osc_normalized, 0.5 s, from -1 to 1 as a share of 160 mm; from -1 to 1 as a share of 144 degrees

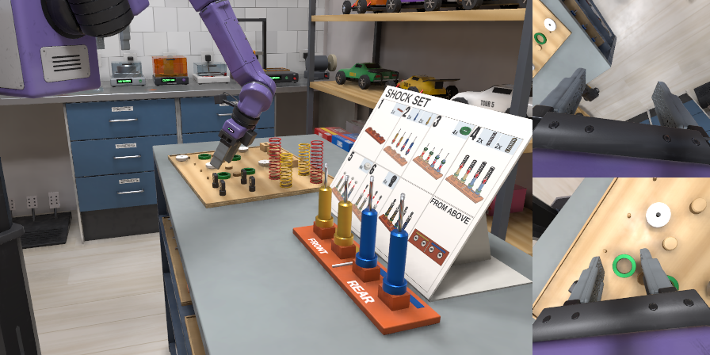R 403 -276 877, -5 50 -87, 100 9 0, 52. L 490 165 1153, 0 0 -100, 0 100 0, 94. Base. Camera -593 -950 1220, 83 45 -31, 48 -88 0

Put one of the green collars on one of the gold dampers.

[0.006, 0.007, -0.084, 0.000, 0.000, 0.000, -0.10, 0.000, 0.000, 0.000, 0.000, 0.000, 0.000, -1.00, 0.000, 0.000, 0.000]
